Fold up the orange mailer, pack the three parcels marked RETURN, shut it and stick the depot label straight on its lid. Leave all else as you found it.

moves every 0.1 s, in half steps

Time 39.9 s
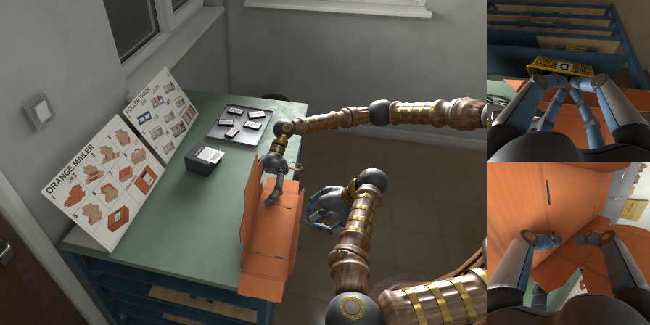C542 R514727455468556424426435483045t500469678i532500678m500533679r467500679e638686533 L558724426459588523544541420016t500518678i517501678m500482679r482500679e552658315

L499492445508508465500
L495492444508508465500
L493496444508508465500t500499500i499499500m500501500r501500499
Rm503496499 L490500441517504470500
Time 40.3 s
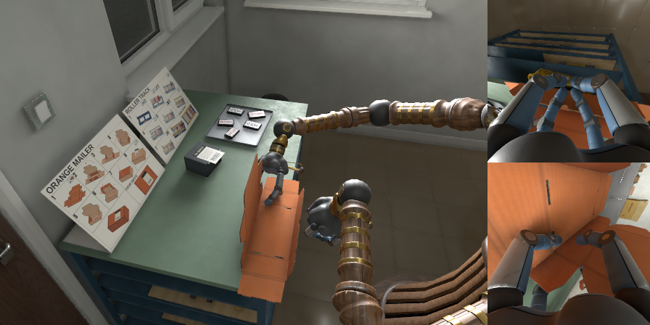C542 R514727455468556424426435483045t500469678i532500678m500533679r467500679e638686533 L557723415484594531549535420015t500517678i517501679m500483679r483500679e559659292

L486504441528500478500r501500500
L482506440533498485500e587552379
L480508440535496488500
L480510440535496488500
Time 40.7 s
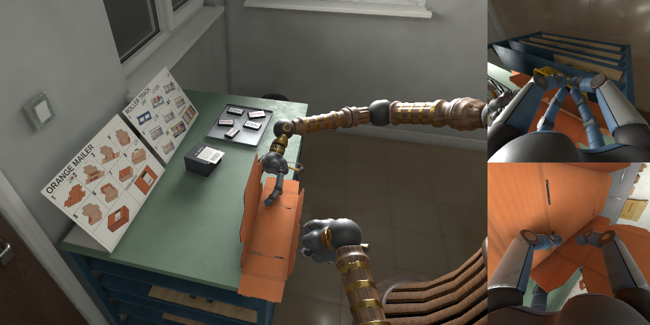C542 R514727455468556424426435483045t500468678i532500678m500533679r467500679e638686533 L554724404493586550555545430014t500517678i517500679m500483679r483500679e577670266

L477510441535496488500
Rt500482505 L477510443535496488500
L479512444535498486500
L479512444535498486500
